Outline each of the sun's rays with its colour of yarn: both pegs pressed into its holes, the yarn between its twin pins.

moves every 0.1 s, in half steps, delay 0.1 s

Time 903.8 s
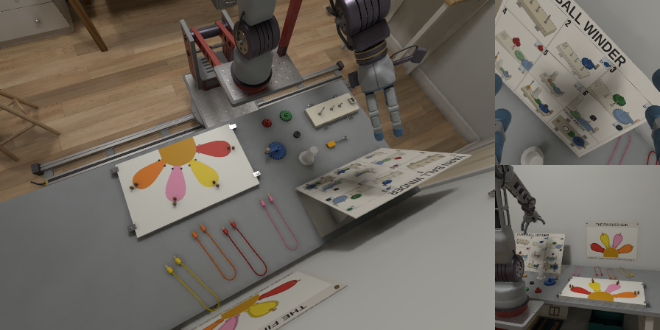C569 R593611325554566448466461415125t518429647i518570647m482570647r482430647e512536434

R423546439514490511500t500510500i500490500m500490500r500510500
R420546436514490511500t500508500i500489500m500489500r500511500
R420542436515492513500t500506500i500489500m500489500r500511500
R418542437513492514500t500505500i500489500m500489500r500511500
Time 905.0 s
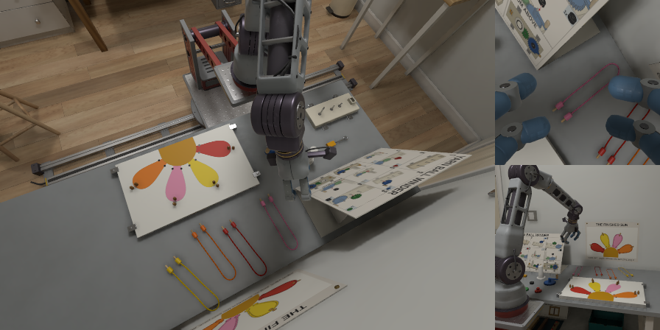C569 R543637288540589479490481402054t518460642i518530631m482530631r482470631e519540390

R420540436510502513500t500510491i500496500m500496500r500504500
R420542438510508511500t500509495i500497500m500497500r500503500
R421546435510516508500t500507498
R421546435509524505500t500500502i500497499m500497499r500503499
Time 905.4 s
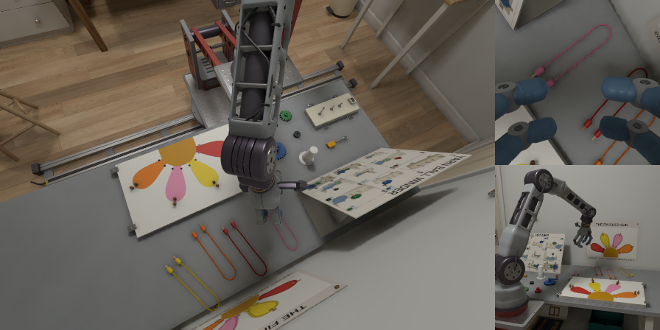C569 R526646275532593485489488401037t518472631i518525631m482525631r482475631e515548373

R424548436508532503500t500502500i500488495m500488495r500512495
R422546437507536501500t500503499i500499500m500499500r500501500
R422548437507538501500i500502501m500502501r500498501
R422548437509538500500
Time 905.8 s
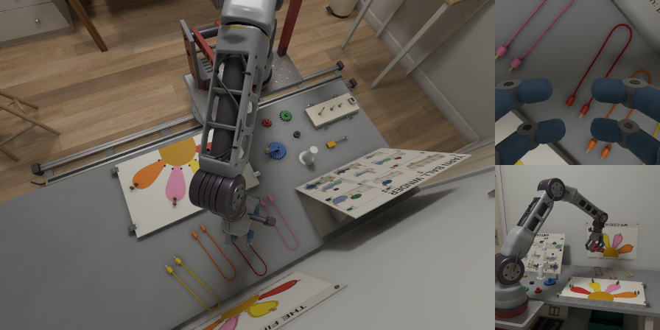C569 R510656262528595485468494406028t518475631i518519629m482519629r482481629e509557359

R422548437506538499500
R422550437506538499500
R421548439504536500500
R423550439503534503500
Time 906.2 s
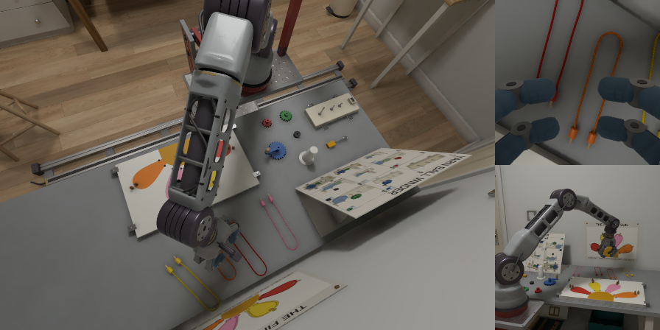C569 R494666249524596483444500417031t518476630i518524630m482524630r482476630e501569347

R421548439502534504500
R423550439501532502500
R421552439501528502500
R425556442501524502500
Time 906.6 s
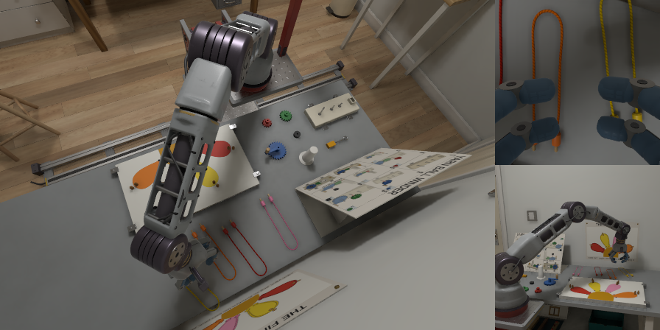C569 R477676237519596480426500432031t518476630i518524630m482524630r482476630e494584337

R431560446501516502500
R436560452
R451550461498502501500
R465536472
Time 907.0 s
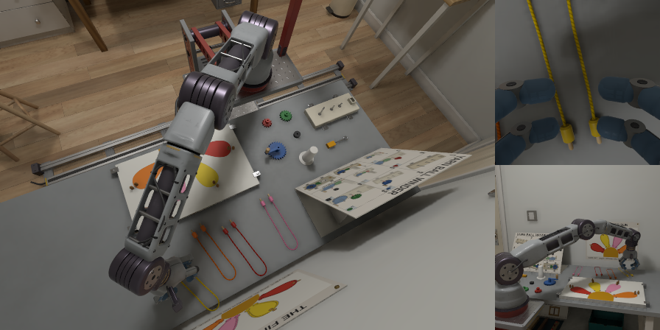C569 R464688227516597480420501440031t518476630i518524630m482524630r482476630e486607328

R484516485
R495508494
hold
hold
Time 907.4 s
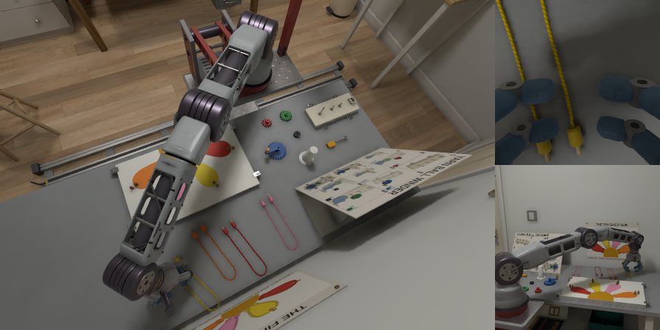C569 R460691224516597479420500440032t518476630i518524630m482524630r482476630e483619325

Rt500502500i500498500m500498500r500501500
R502502504t500505500i500495500m500495500r500505500
R501504506
R502504508t500504500i500495500m500495500r500505500
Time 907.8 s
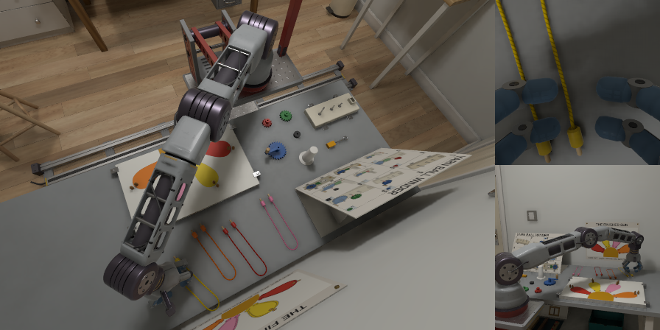C569 R461692224516596479420500440026t518479630i518521630m482521630r482479630e483618325

R501506506502498499500r500503500
R501506506t500499500i500500501m500500501r500500501
R501508506t500500499i500497499m500497499r500503499
R500506504t500499500i500499500m500499500r500501500
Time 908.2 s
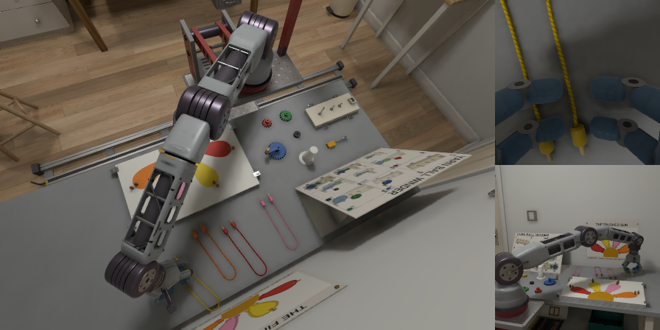C569 R461693226516597480421501439021t518481630i518518631m482518631r482482631e483616326

R501510502
R500512500t500503499i500496498m500496498r500504498
R500512500t500501500i500499500m500499500r500501500
R500510500t500502501i500501501m500501501r500500501
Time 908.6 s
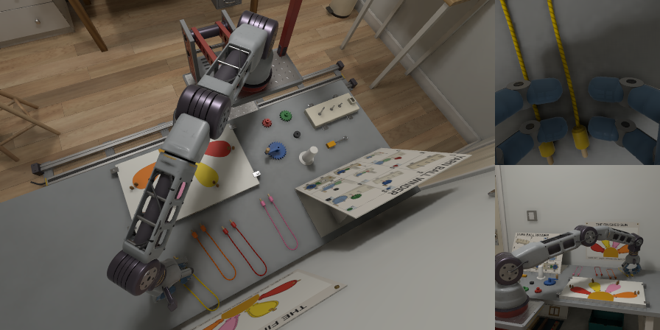C569 R461695226516597480421501439017t518482630i518515630m482515630r482484630e483616326

R500510500t500500501i500502501m500502501r500498501
R500510500
R500510500
R500506500
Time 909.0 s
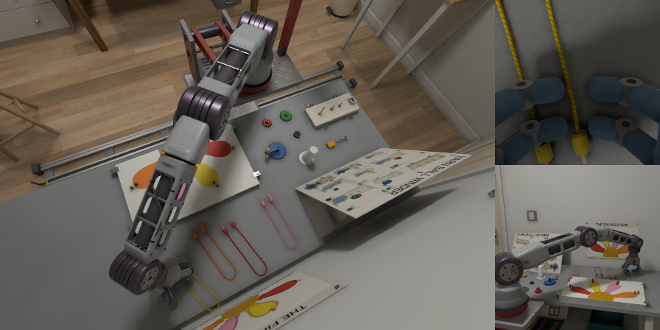C569 R461697226516597480421501439018t518483630i518517630m482517630r482483630e483617326

R500508500
R500500500
hold
Rm500501501r500500501
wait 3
Rt500501500i500499500m500499500r500501500
Rt500505500i500496500m500496500r500505500
Ri500495500m500495500
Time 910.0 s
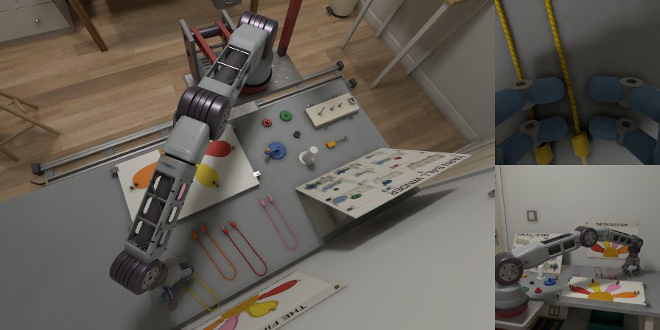C569 R461697226516597480421501439018t518483630i518517630m482517631r482483631e483617326

Rt500504500i500495500m500495500r500505500
Rt500503500i500495500m500495500r500505500
Rt500503500i500495500m500495500r500505500
Rt500503500i500495500m500495500r500505500
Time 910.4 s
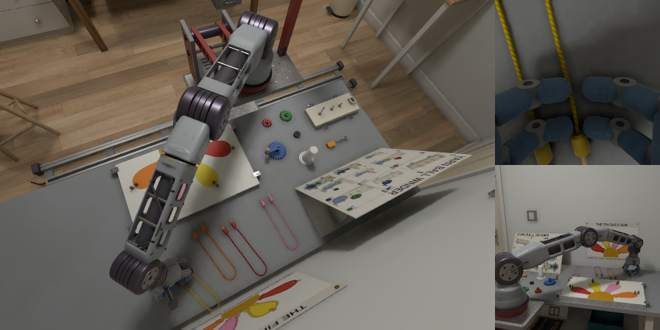C569 R461697226516597480421501439007t518488630i518511631m482511631r482489631e483617326

Rt500504500i500495500m500495500r500505500
Rt500504500i500495500m500495500r500505500
Rt500504500i500495500m500494500r500506500
Rt500504500i500495500m500499499r500506499
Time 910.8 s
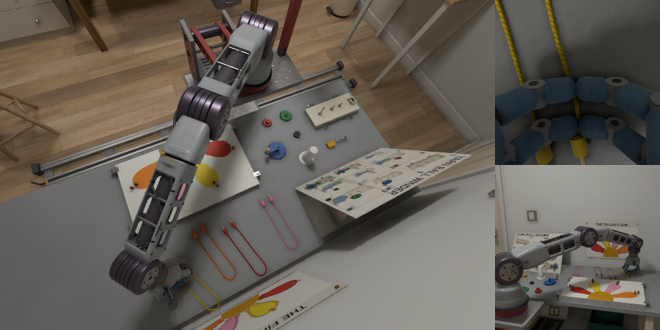C569 R461697226516597480421500439000t518492631i518506631m482508631r482492631e483617326

Rt500505500i500494500r500502499
Rt500506499i500495498
R500496500t500506499i500495498
R500488500t500503497i500494496m500496498r500505498
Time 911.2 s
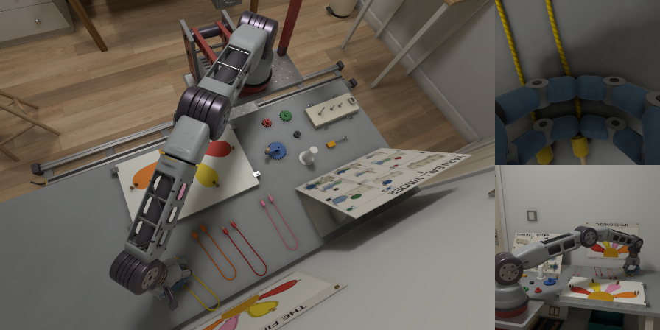C569 R461697226516597480421500439000t518494633i518505633m482509632r482493632e483617326

R500472500497500499500t500505495i500490494m500492496r500508496
R498458501494500496500t500507494i500486491m500489494r500511494
R499432503488498492500
R499412507483498488500r500510494
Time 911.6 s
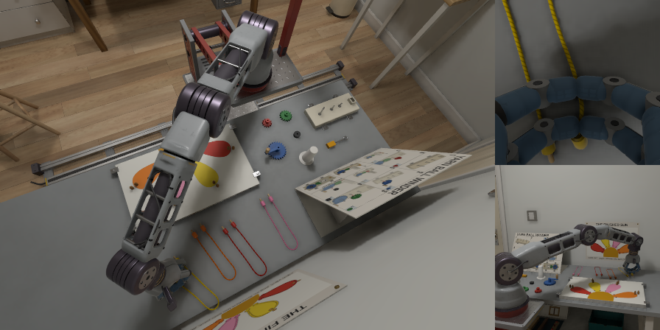C569 R461692226517596478421500439000t518494632i518505633m482508631r482494631e483613327

R499398512482498484500
R498396514482500484500
R500398515483498486500
R500400515483498486500
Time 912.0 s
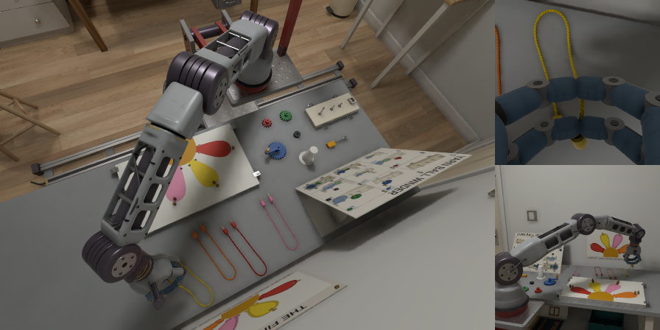C569 R461673228526591467421500438000t518494632i518505633m482508631r482495631e481597334

R501422511486498489500
R500444509490500492500
R500472504
R501488502498500496500r500510494
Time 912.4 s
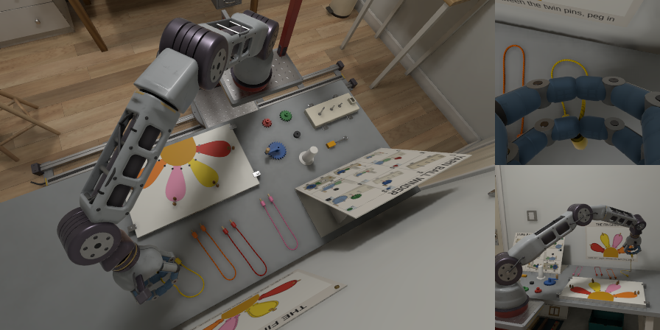C569 R461656230533585458422500438000t518494632i518505633m482508631r482495631e481586340

hold
hold
hold
hold
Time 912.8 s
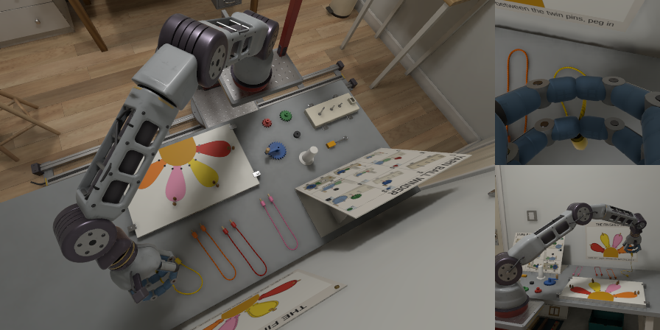C569 R461655230534584457422500438000t518494632i518505633m482508631r482495631e480586341

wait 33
R497500499
R495500498 B500503500
R489500494 B500506500
R485500491 B500509500
R478500490 B500511500
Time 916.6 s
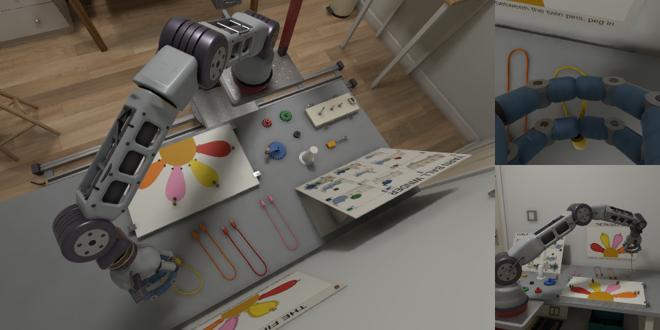C569 R461655230534584457422500438000t518494632i518505633m482508631r482495631e481587341

R475498489 B500514500
R473500488 B500515500
R474500486 B500515500
R474500486 B500514500
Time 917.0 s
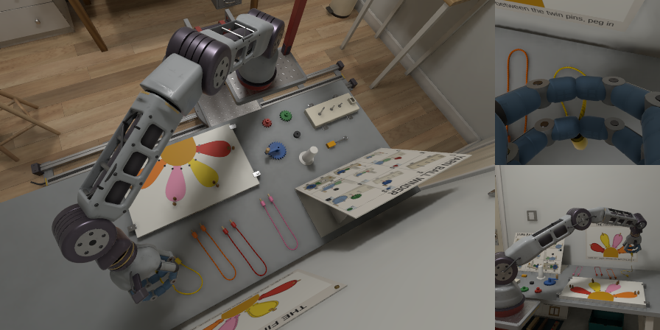C569 R461655230534584458422500438000t518494632i518505633m482508631r482495631e482593341

R477500489 B500513500
R481500491 B500511500
R486500493 B500509500
R491502495 B500506500
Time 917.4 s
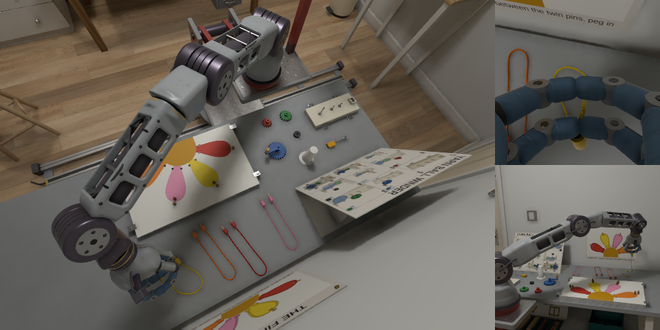C569 R461655230534584457422500438000t518494632i518505633m482508631r482495631e484601340

hold
hold
hold
hold
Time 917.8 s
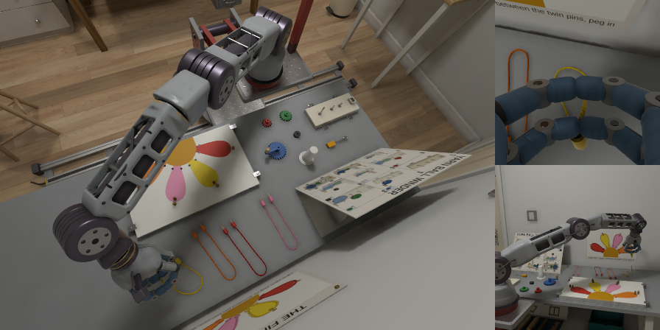C569 R461655230534584457422500438000t518494632i518505633m482508631r482495631e485604340

hold
hold
hold
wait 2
R500478500497500497500
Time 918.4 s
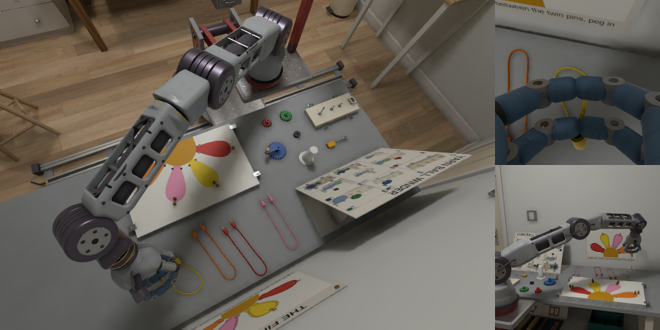C569 R461655230534584457422500438000t518494632i518505633m482508631r482495631e485604340

R499450503493500494500
R498416505490500492500
R499398507487498491500
R501386511486498489500
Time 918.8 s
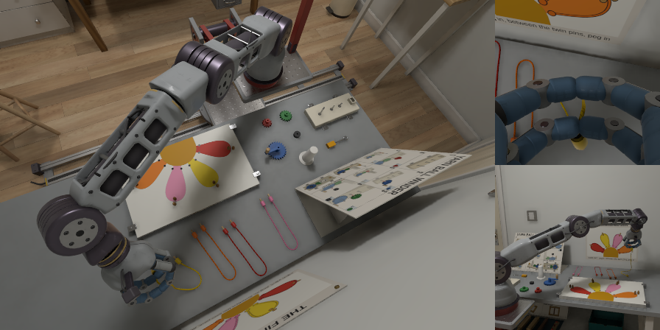C569 R461643230538580453422500438000t518494632i518505633m482508631r482495631e484601342

R501386513485498487500
R500390513485500487500
R500404515486500489500
R501436517490498492500
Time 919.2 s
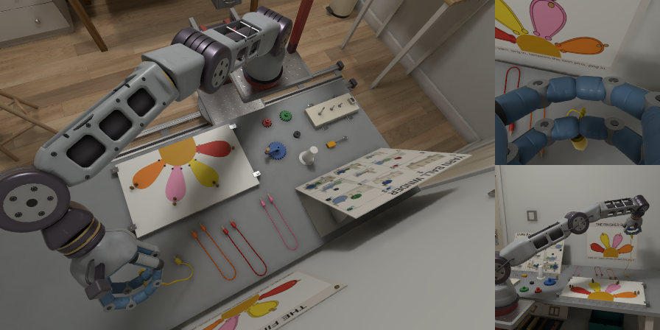C569 R461620233544571446422500437000t518494632i518505633m482508631r482495631e482596345

R503470521492498493500
R501496522492500493500
R505502524493500494500
R503506516
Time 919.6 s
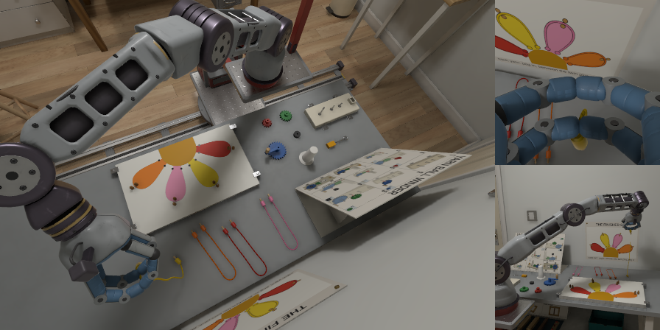C569 R462614237548565441423500437000t518494632i518505633m482508631r482495631e483586352

hold
hold
hold
hold
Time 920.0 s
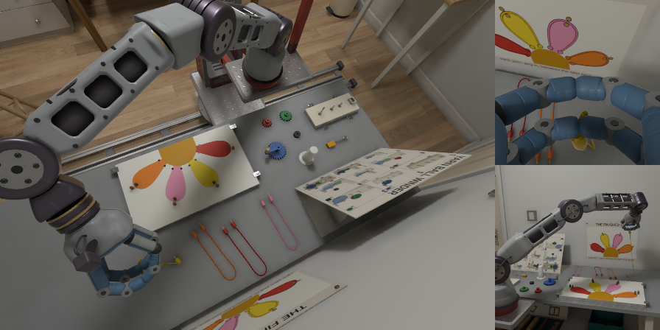C569 R463614238548565441423500437000t518494632i518505633m482508631r482495631e484582354

hold
R502466510499500498500
R506430522496500495500
R508398536494500496500
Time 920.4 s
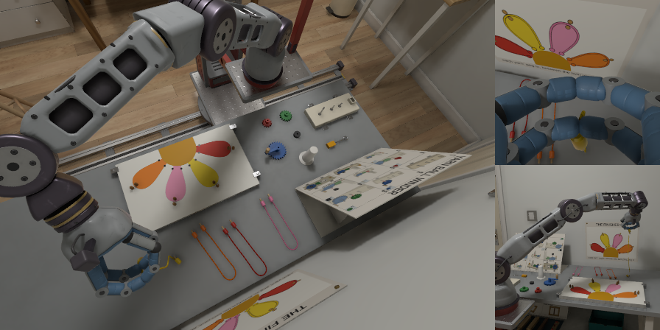C569 R463610239549564441423500437000t518494632i518505633m482508631r482495631e484581355

R509394542497500497500
R508390551497500497500
R509400558496500495500
R513430567496498495500
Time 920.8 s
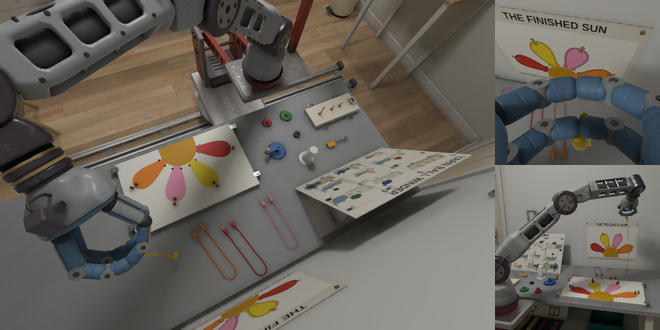C569 R465589248550561439423500437000t518494632i518505633m482508631r482495631e486572362

R518462573496498495500
R522488585497500497500
R526498598497500497500
R532502611497500497500
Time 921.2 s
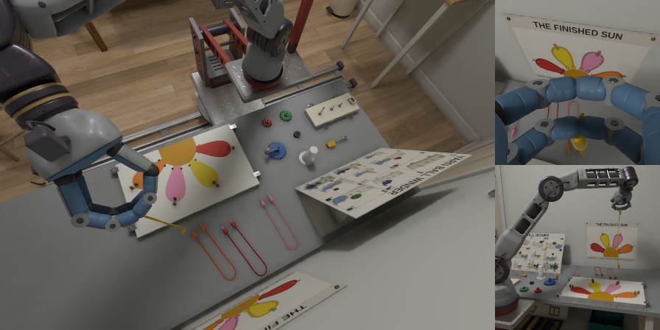C569 R469581264552557437423500436000t518494632i518505633m482508631r482495631e492558376

R534506621497500497500
R537504624497500497500
R536506620498498496500
R534506608498498496500
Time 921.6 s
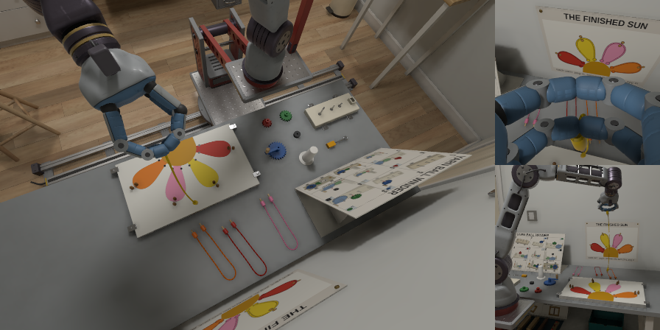C569 R476582288553554434422499437000t518494632i518505633m482508631r482495631e504543397

R534504592
R533504571498500496500
R531506554498500496500
R533518542498498496500
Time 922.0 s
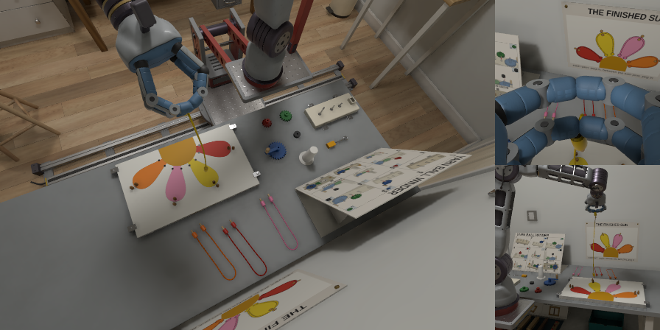C569 R483582306554551433422500437000t518494632i518505633m482508631r482495631e515538412

R537530538499498498500
R543542531497500499500
R547544525497500499500
R552542511498498496500
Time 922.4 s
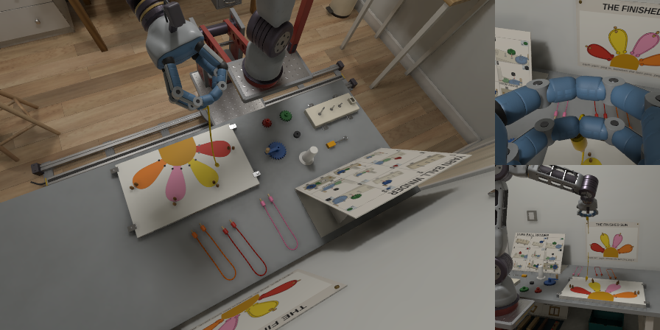C569 R491589313555549432423500437000t518494632i518505633m482508631r482495631e522536419

R557538500498498496500
R563534489
R564534486497500499500
R563544480
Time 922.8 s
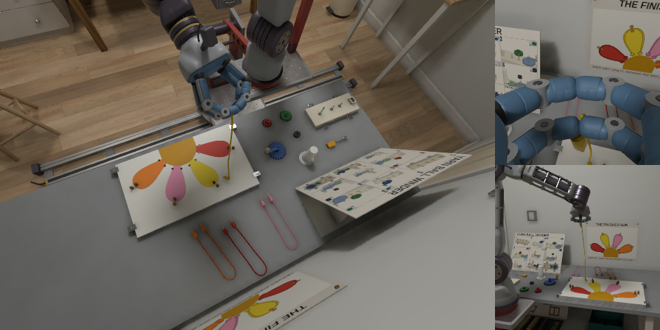C569 R503596312557547432423500436000t518494632i518505633m482508631r482495631e526535422

R561552479497500497500
R557564480
R550576488497500497500
R538586511497500497500
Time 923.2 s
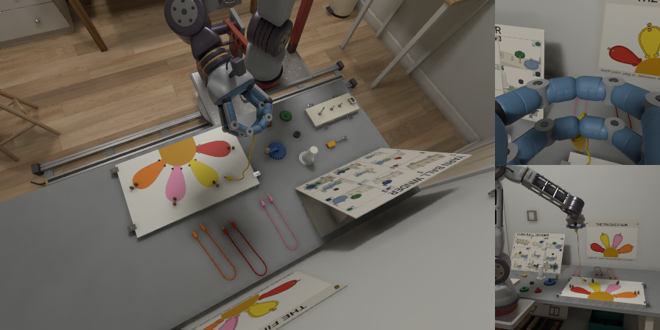C569 R515608308557545431423500436000t518494632i518505633m482508631r482495631e527535422

R526590537496500495500
R511586561
R498586572497500497500
R473584570497500497500
